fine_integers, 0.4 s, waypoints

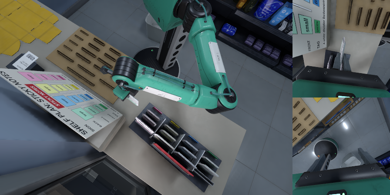R 378 -440 341, 0 1 -100, 0 -100 -1, 110. L 513 393 203, 0 -1 -100, -92 -38 0, 7. Base. Camera 591 595 795, -23 -24 -94, -86 51 8
37778,-43978,34081,-31364,-15,20,11000,51299,39256,20284,26051,-17455,7,680,0,0,0

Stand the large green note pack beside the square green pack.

37739,-43972,33979,-31359,-16,27,11000,47311,54114,22355,25838,-17816,13,0,-2,-5,2
